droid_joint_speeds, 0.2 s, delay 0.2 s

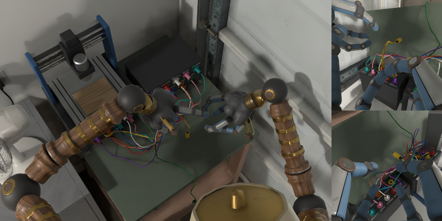R joints 29 34 -36 104 61 -105 -16, 700 -83 995, 10 63 -77, 59 58 56, 62, tips 0 -41 179, 40 0 179, 0 41 179, -40 0 179. L joints 47 73 -78 115 77 -77 49, 690 62 1083, 26 -45 -86, -92 17 -36, 0, tips 0 7 164, 115 0 177, 0 -8 164, -116 0 177. Torso joints 354. Base. Camera 4 114 2301, 50 -2 -87, -9 -100 -3

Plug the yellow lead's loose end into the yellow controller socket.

[-0.01, -0.01, 0.01, -0.01, 0.02, 0.00, 0.07, 0.68, 0.000, 0.000, 0.000, 0.000, 0.000, 0.000, 0.000, 0.000, 0.000, 0.000, 0.000, 0.000, 0.00, 0.00, 0.00, 0.00, 0.00, 0.00, 0.00, 1.00, 0.000, 0.000, 0.000, 0.000, 0.000, 0.000, 0.000, 0.000, 0.000, 0.000, 0.000, 0.000, 0.000, 0.000, 0.000, 0.00]
